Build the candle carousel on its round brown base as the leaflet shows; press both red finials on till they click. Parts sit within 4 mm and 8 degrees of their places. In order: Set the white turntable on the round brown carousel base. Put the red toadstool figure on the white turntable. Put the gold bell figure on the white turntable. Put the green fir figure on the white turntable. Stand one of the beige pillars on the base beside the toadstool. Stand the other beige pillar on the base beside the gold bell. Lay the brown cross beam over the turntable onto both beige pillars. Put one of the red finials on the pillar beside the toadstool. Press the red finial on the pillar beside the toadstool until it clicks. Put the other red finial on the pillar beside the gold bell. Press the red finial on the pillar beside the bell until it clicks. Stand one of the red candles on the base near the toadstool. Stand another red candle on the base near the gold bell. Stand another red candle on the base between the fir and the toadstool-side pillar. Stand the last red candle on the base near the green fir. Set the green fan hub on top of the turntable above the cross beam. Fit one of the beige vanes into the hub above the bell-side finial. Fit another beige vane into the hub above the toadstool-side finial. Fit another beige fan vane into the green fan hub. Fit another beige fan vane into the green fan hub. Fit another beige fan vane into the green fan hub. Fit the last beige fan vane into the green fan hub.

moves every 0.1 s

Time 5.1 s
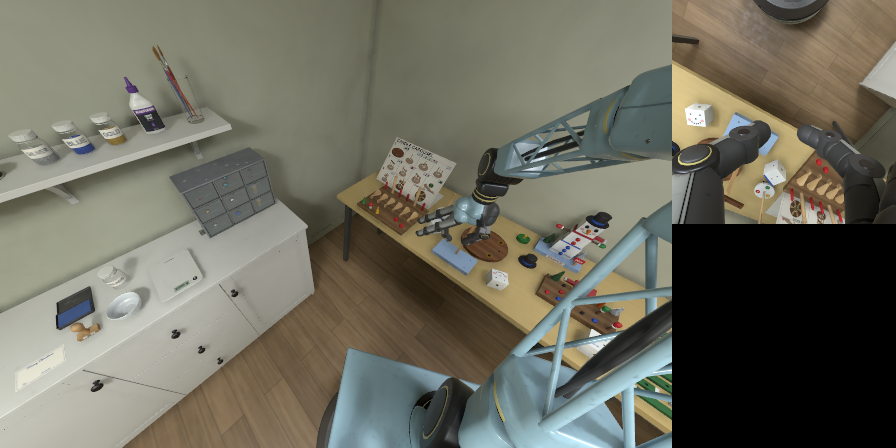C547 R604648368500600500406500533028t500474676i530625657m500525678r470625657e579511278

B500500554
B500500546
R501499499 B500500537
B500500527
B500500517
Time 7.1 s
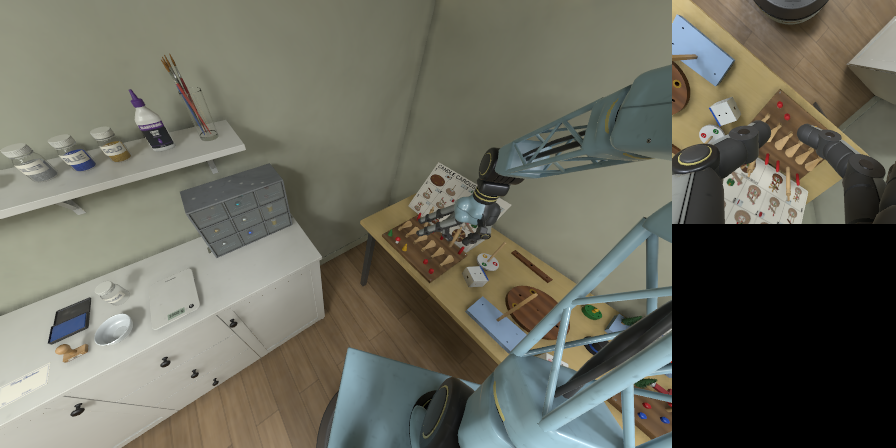C547 R604648368500600500406500533028t500474676i530625657m500525678r470625657e579511276

B514500500
R500499498500500500500 B507500495
B510500483
B521499466
B531499452
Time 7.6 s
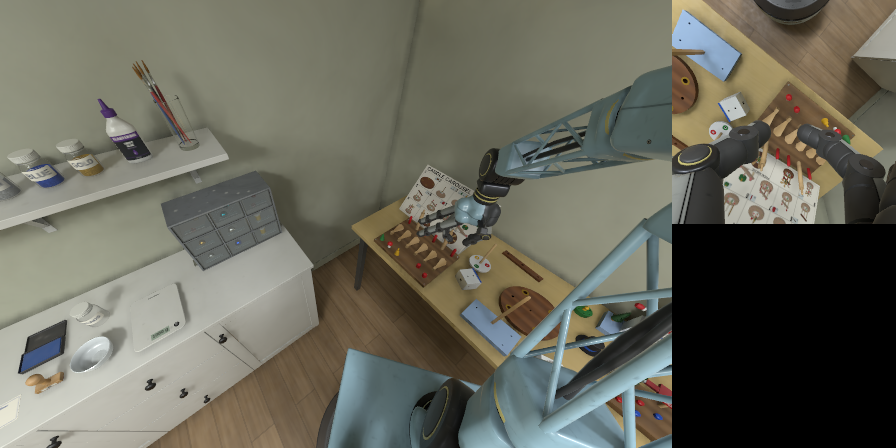C547 R604648368500600500406500533028t500474676i530625657m500525678r470625657e578511277

R503501501 B537498442
B540498436
R501500499500501500500 B541497436
B538498442
B531498452
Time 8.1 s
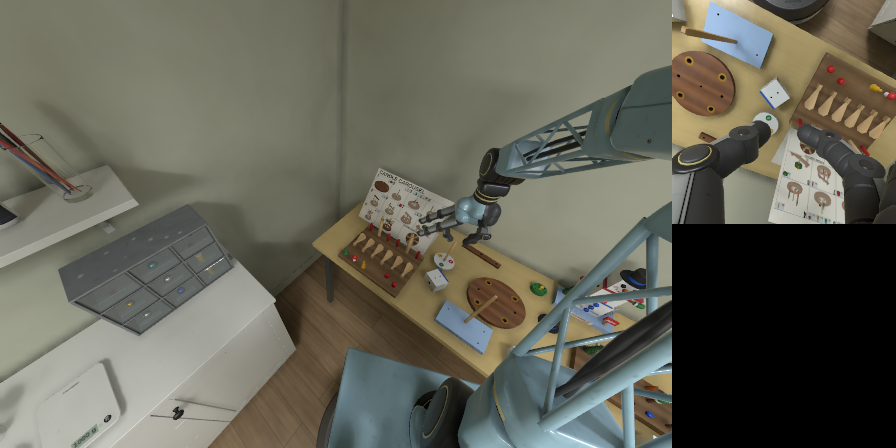C547 R604649368500600500406500534028t500474676i530625657m500525678r470625657e578511276

B522499467
B511499483
R498499500500499500500
hold
hold
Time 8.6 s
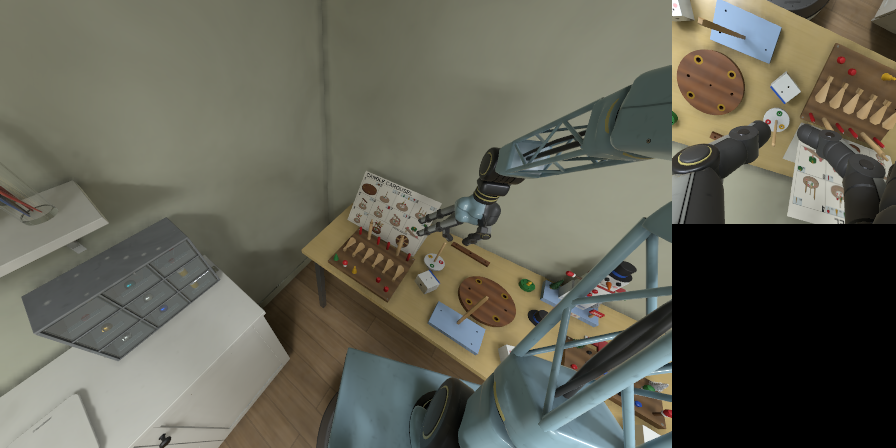C547 R604648368500600500406500533028t500474676i530625657m500525678r470625657e580511278

hold
hold
hold
R501497501 B500500500
R502495503
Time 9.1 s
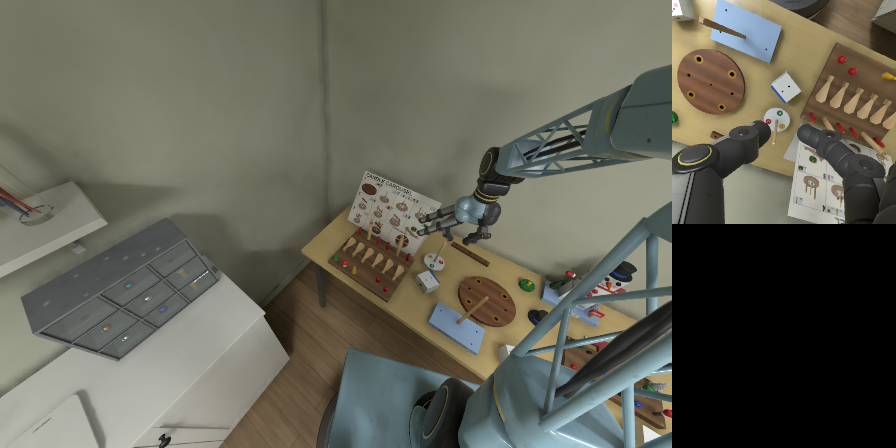C547 R604647368500600500406500533028t500474676i530625657m500525678r470625657e579511278

R506500509
R512510516
R519524527500501501500
R524533534501503502500
R527538539502503503500
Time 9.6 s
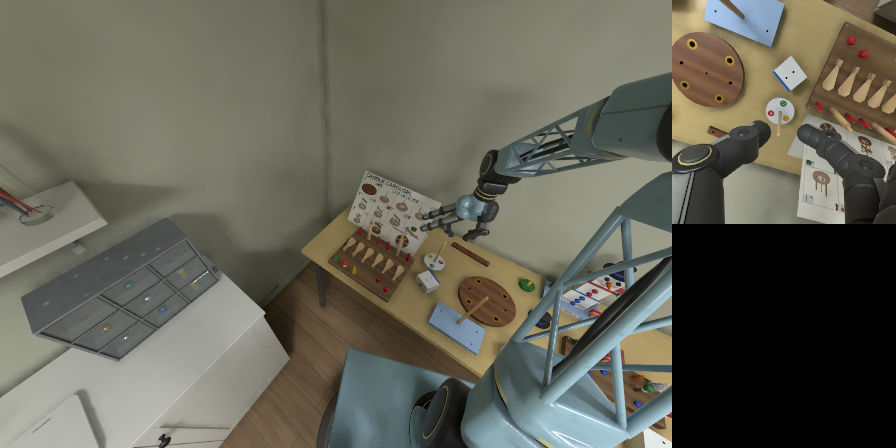C547 R613657380498600500407498536028t500474676i530625657m500525678r470625657e588516290

R528540540502503503500
R529541539502503502500
R527541538502503502500
R522536532
R516531523
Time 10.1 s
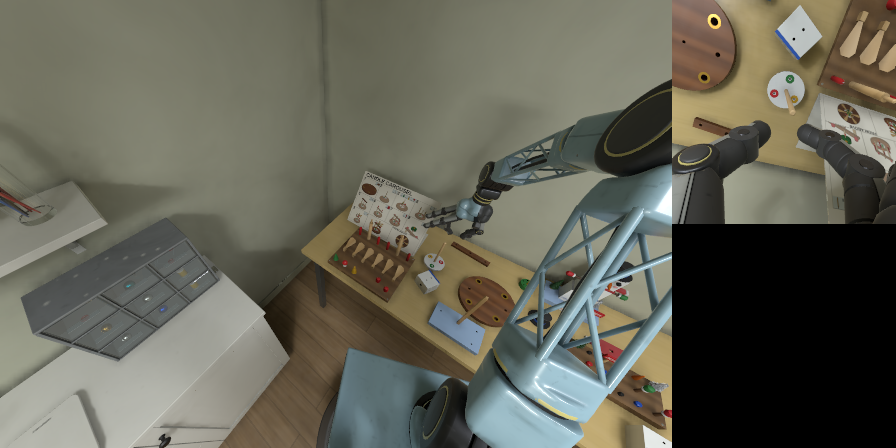C547 R626678399494600501408494540028t500474676i530625657m500525678r470625657e605534311

R508522513
R502515505
R500507500501501500500
hold
hold
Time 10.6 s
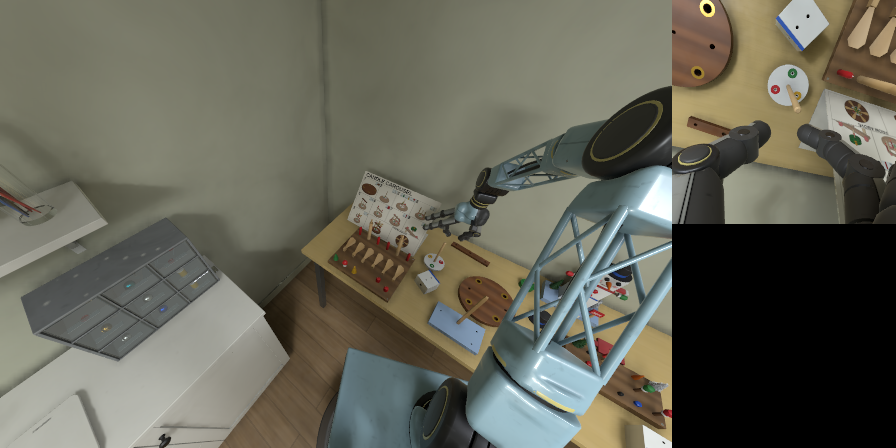C547 R627683401494600502409493540028t500474676i530625657m500525678r470625657e608538316

hold
R492509501
R485518502501499499500
R484519502
R488517501
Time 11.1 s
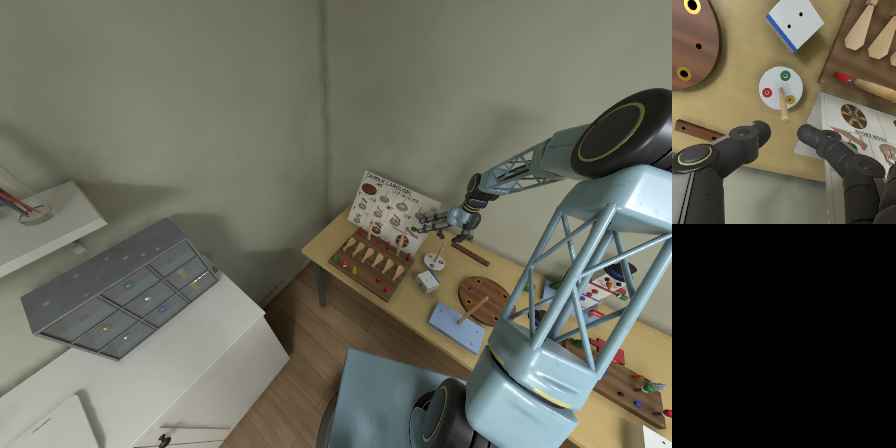C547 R622690402495600503408494540028t500474676i530625657m500525678r470625657e607540318

R494526500
R498539500
R499542501
R500536500
R501527499
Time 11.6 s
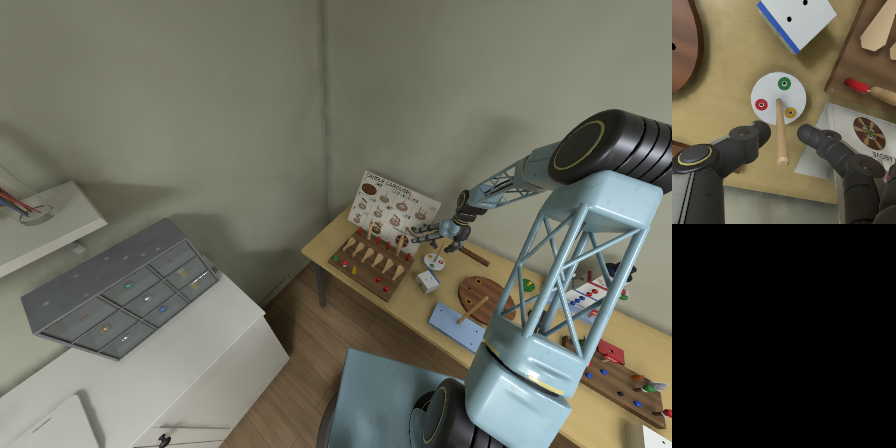C547 R621708402495600503408494540028t500474676i530625657m500525678r470625657e610549327

R501521499
R500512500
hold
hold
hold
R500499499t500502500m500498500
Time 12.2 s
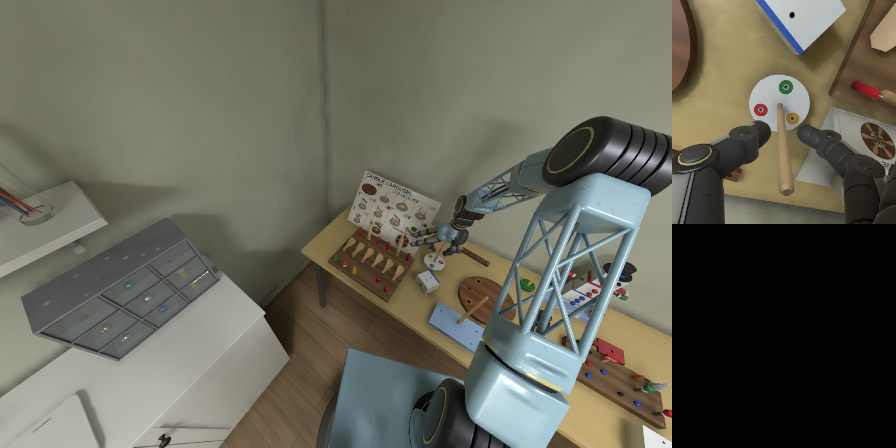C547 R621712402495600503408494540028t500474676i530625657m500525678r470625657e611552329

R500498498t500505500m500495500
Rm500495500
Rt500505500m500495500
Rt500505500m500495500
Rt500505500m500495500
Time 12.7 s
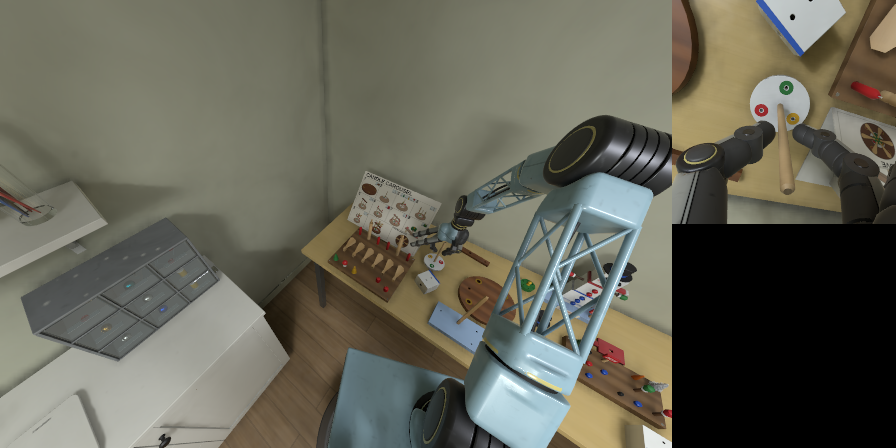C547 R621712402495600503408494540016t500479676i530625657m500519678r470625657e611552329

Rt500505500m500495500
Rt500505500m500495500
Rt500505500m500495500
Rt500501500m500498500
Rt500505498i500498501m500492496r500498501
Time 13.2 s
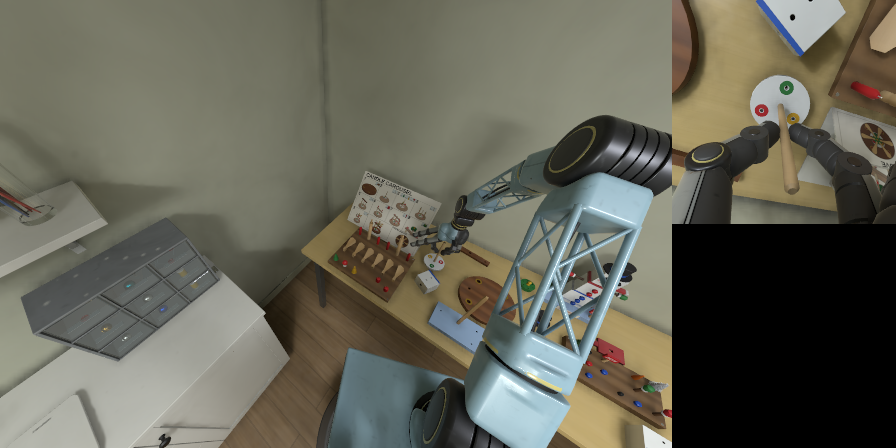C547 R621712402495600503408494540007t500484676i530625657m500514679r470625657e611552329

Rt500510495i500495505m500483492r500495505
Rt500514493i500493506m500478489r500493506
R500498500i500492506r500492506
R500489500t500514494i500492506r500492506
R500481500i500492506r500492506
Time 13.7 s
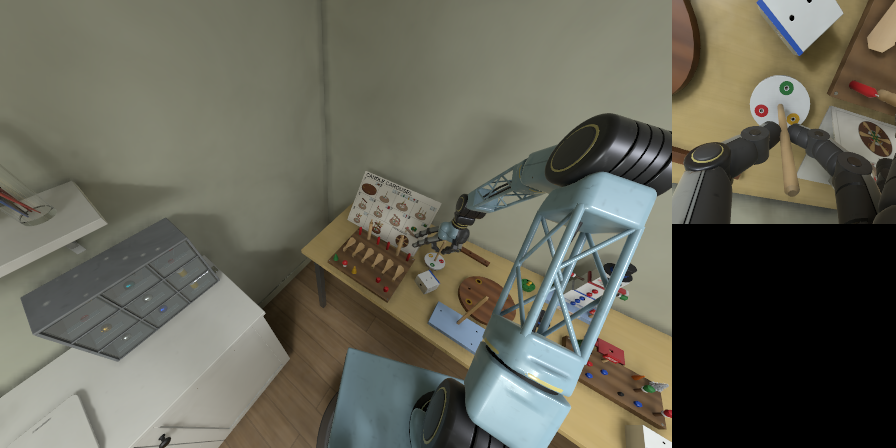C547 R621709402495600503408494539004t500486675i530615665m500513678r470615665e611551328

R500484499i500492505r500492505
Ri500492505r500492505
Ri500492505r500492505
Ri500492505r500492505
R500498500i500492505r500492505
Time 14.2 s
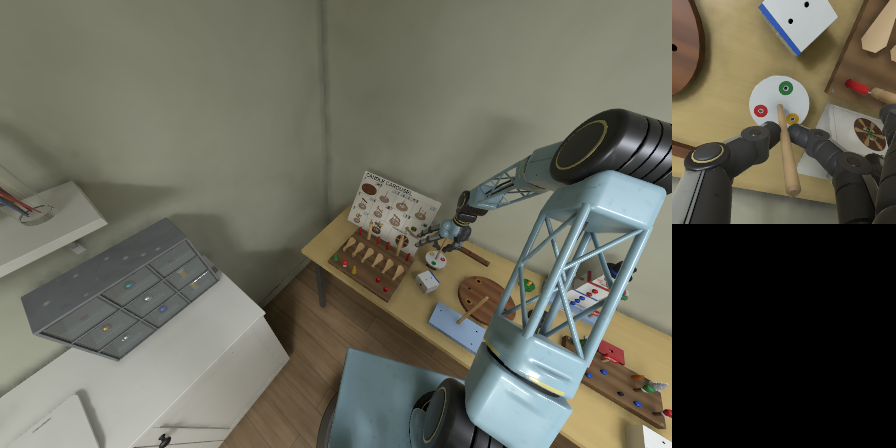C547 R621706401495600503408494539004t500486675i530603672m500513678r470603672e610549326

R501495499i500493504r500493504
R503490497
R511487488
R520486478
R531487467500501501500
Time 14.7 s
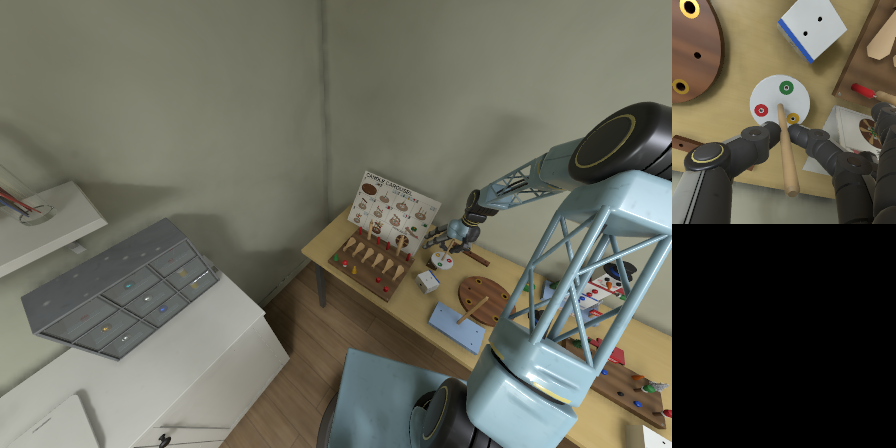C547 R626702397495600503408494540004t500486675i530598675m500513678r470598675e612545321

R539489459500502502500
R543493455500502502500
R543496454500502501500
R543498454500502501500
R543499454500502501500
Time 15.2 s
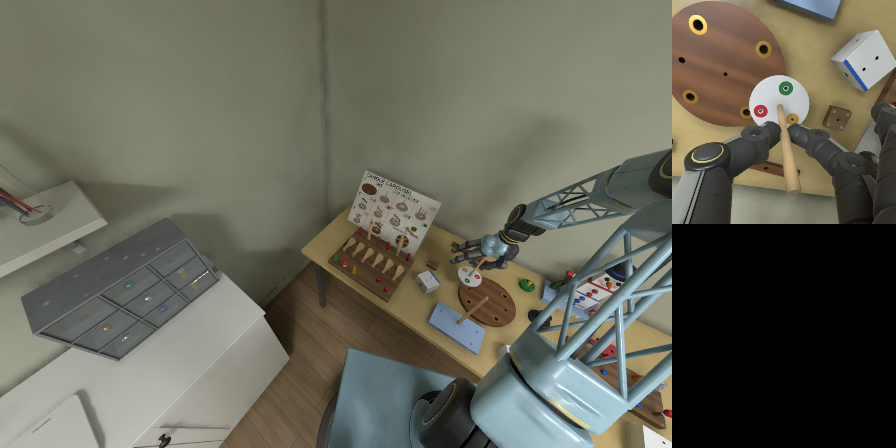C547 R650698372493600504410491543004t500486675i530598675m500513678r470598675e624539304

R542501455499502501500
R538502458499502501500
R529504468e514501483
R520506478e510503491
R509509490500500500500e506505499
